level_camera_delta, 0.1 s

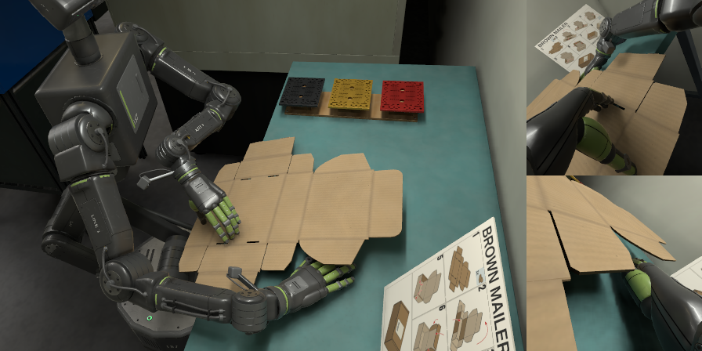R 21 882 517, 32 92 23, 75 -40 53, 28, tips 56 104 74, 26 140 101, 4 154 102, -18 144 97, -40 121 88. L -217 833 681, 17 96 -21, -63 28 72, 96, tips 15 12 123, 21 -106 124, 4 -107 125, -13 -107 122, -28 -104 102. Base. Camera 1690, -8 69 72, 99 11 0

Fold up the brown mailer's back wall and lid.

R516503531503479497500t500500500i501503496m500500500r500500500l500501499 L500501500t500500500i500499499m500501500l500500500 B500500500
